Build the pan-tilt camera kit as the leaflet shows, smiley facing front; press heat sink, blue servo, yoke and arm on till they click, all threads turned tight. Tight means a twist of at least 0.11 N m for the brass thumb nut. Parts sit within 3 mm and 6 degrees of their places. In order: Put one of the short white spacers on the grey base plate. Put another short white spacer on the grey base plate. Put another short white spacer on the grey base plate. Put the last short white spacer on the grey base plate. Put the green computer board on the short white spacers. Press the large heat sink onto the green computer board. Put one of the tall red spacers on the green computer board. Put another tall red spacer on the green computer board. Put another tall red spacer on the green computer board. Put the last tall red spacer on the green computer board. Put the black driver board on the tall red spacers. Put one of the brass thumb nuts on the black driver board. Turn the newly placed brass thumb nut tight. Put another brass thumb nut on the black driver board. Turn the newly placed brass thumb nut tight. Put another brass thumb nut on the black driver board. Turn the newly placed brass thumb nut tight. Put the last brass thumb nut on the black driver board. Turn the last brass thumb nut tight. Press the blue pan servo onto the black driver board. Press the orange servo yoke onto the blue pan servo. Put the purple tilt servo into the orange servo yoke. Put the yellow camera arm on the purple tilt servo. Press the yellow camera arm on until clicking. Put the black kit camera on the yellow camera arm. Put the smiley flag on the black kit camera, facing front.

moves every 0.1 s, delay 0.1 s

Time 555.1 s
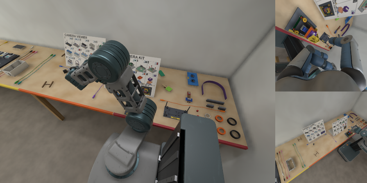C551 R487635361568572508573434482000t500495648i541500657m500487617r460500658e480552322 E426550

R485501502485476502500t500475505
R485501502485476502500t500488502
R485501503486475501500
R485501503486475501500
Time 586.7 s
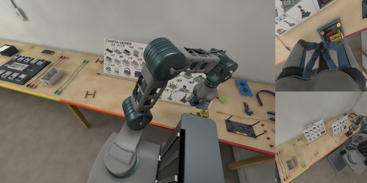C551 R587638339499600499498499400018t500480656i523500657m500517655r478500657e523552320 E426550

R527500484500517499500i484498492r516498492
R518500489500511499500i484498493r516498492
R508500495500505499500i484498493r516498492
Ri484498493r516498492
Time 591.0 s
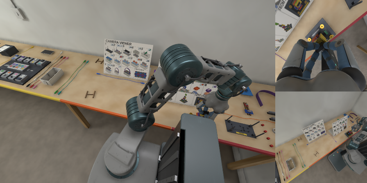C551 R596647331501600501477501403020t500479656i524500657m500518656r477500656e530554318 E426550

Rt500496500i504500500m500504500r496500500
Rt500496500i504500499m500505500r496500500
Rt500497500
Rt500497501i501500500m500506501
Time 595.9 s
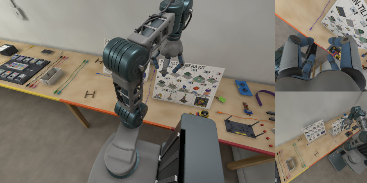C551 R537599371500600499594499465069t500456657i544500658m500544657r456500658e492548316 E426550

B468500500
B460500500
B453500501
B447500501
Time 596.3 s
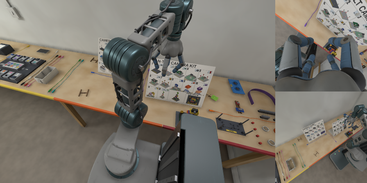C551 R537599371500600499593499465069t500456657i544500658m500544657r456500658e490548317 E426550

B442500501
B438500501
B434500501
B432500501
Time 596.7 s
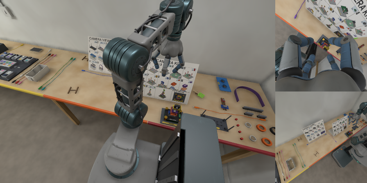C551 R537599371500600499593499464069t500456657i544500658m500544657r456500658e492548316 E426550

B431500501
B431500500
B432500500
B435500501
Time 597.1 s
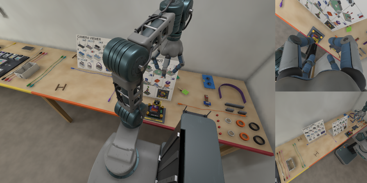C551 R537599371500600499593500464069t500456657i544500658m500544657r456500658e492548316 E426550

B438500501
B442500501
B447500501
B453500500
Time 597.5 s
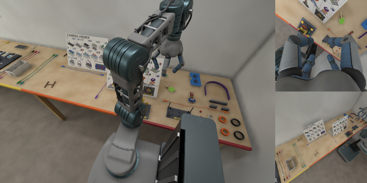C550 R536599371500600499593500464069t500456657i544500658m500544657r456500658e491548317 E426550

B460500500
B468500500
B476500500
B485500500
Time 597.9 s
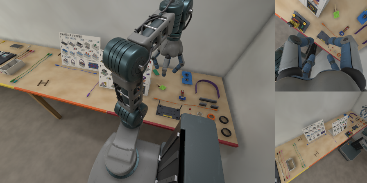C551 R536599371500600499593500465069t500456657i544500658m500544657r456500658e491548317 E426550

B493500500
hold
hold
hold
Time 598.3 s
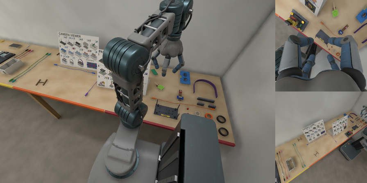C551 R537599371500600499594500465069t500456657i544500658m500544657r456500658e492548316 E426550

hold
R503500512
R507500526
R511500541
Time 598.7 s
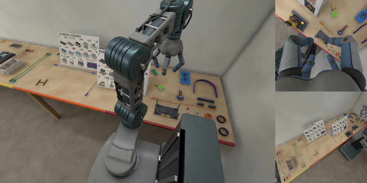C550 R537598374500600499593500464069t500456657i544500658m500544657r456500658e493548318 E426550

R514500549
R514501554
R515503556
R515512554
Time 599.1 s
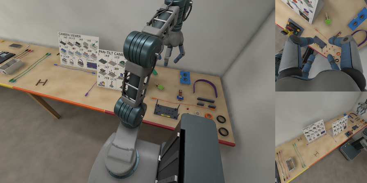C551 R544599397500600498593500464069t500456657i544500658m500544657r456500658e507553340 E426550

R513523548
R510537535
R506549522
R503555510e497499500
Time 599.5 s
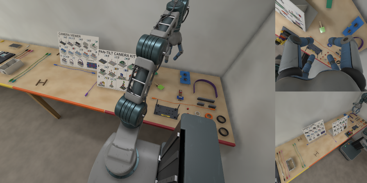C551 R548613413500600498593500465069t500456657i544500658m500544657r456500658e513562352 E426550

R501557504
R501558500501499499500
R500558500
R499557499
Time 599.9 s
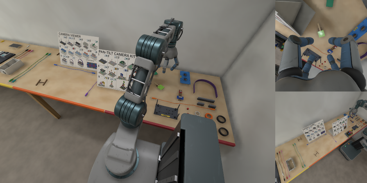C551 R549638414500600499594500465069t500456657i544500658m500544657r456500658e513562353 E426550

R500556499501500500500
R500552500
R500545500
R500536500
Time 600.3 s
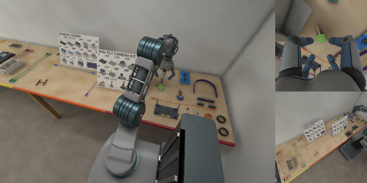C551 R549657414500600499594500465069t500456657i544500658m500544657r456500658e514565356 E426550

R500526500
R500514499
hold
hold
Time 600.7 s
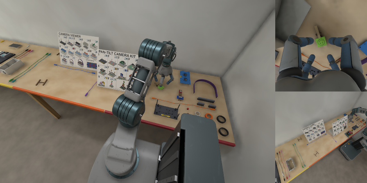C551 R549667414500600500594500465069t500456657i544500658m500544657r456500658e515569359 E426550

hold
R500500500
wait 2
R500506500t500511500i488500500m500488500r513500500
R500511500
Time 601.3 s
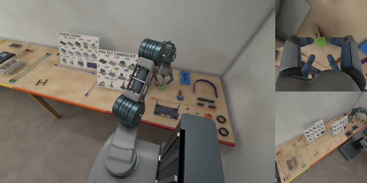C551 R549667414500600500594500465065t500458657i542500658m500542658r458500658e515569359 E426550

R500514500t500512500i488500500m500488500r512500500
R500514500t500504499i492500498m500493498r508500498
R500514499t500515494i477500490m500477490r523500490
R500514499t500505498i492500497m500492497r509500497
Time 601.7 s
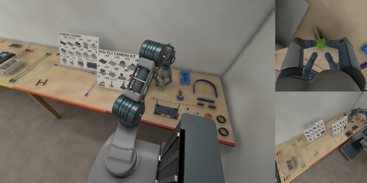C551 R549673414500600500594500465037t500471656i527500655m500527655r474500656e516572361 E426550

R500513500501501500500t500512496i482500492m500483493r518500492
R500511500t500494504i511500505m500511505r489500505
R500507500m500511505r488500505
hold
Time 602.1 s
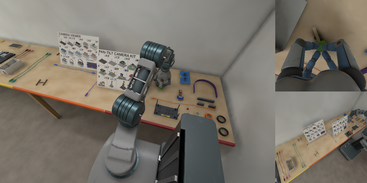C551 R549678414500600500593500464032t500473657i524500655m500524655r477500655e517573362 E426550

R500500500
Ri502500501
hold
R500501500
R500502500
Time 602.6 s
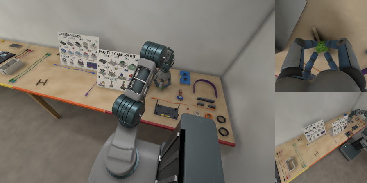C551 R549678414500600500593500464040t500470658i530500657m500530657r471500657e517573362 E426550

R500503500
R501503500
R500504500
R500504500
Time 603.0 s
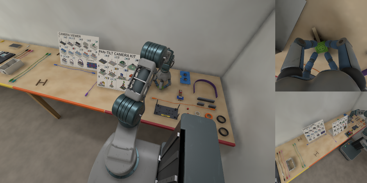C551 R549679414500600500593500464040t500470658i530500658m500530657r471500657e517574363 E426550

R500504500
R500503500
R500503499
R500500500r499500500
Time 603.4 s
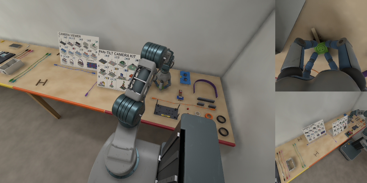C550 R549681414500600501593500464040t500470658i530500658m500530657r471500657e518575363 E426550

hold
R500500500t500499500
hold
hold
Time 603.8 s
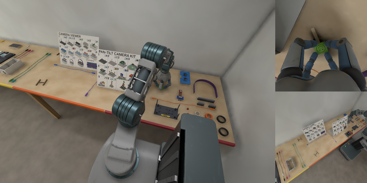C551 R549681414500600500593500464041t500470658i530500658m500530657r470500657e518575363 E426550

hold
Rt500510500i490500500m500491501r509500501
R500501500499500499500t500503499i496500499m500497499r503500499
Rt500506498i491500497m500492497r508500497
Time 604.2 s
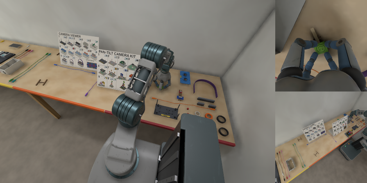C550 R549680414500600500593500464032t500474658i525500658m500526658r474500658e517575363 E426550

Rt500507497i490500496m500490496r511500496
Rt500508498i488500496m500489497
Rt500509497i487500495m500488496r512500496
Rt500509497i485500494m500487495r512500495
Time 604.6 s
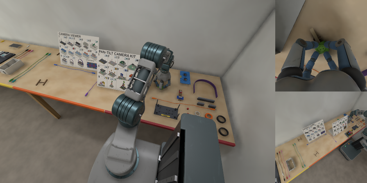C550 R549680414501600500593499464030t500476657i526500658m500525657r477500657e517575364 E426550

Rt500509496i484500493m500486493r512500494
Rt500510496i482500493m500484493r513500494
hold
hold
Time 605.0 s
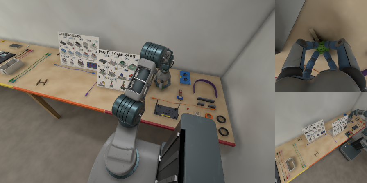C550 R549680414501600500593499464030t500476657i527500658m500525657r478500656e517575363 E426550

R499498500
R499494499
R499491500
R500490500
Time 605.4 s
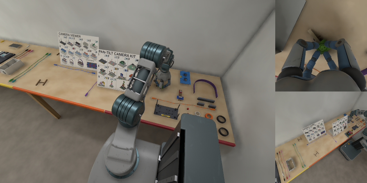C551 R549678414501600500593499464027t500478657i528500659m500523657r483500654e517574363 E426550

hold
R500498500
hold
hold
R508496498500496501500
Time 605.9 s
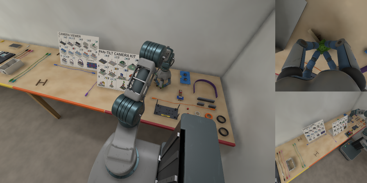C551 R549677414501600500593499464027t500478657i528500659m500523657r483500654e516573362 E426550

R515492496500491501500
R516492495500483501500
R511494496500476501500
R509495498500472501500
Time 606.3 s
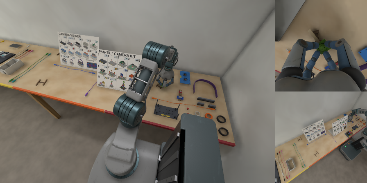C551 R554674412499600500599501486027t500478657i528500659m500523657r483500654e520573360 E426550

R509495498499471501500
R509495498499471501500
R509495499500470501500
R509495500500471501500
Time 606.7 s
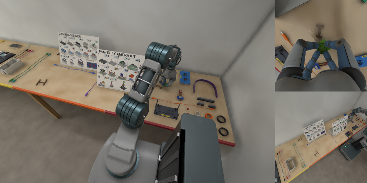C551 R558672412499600498597502523027t500478657i528500659m500523657r483500654e523573360 E426550

R508495502500471501500
R505495505500471501500
R502496508500471502500
R499497508500471502500
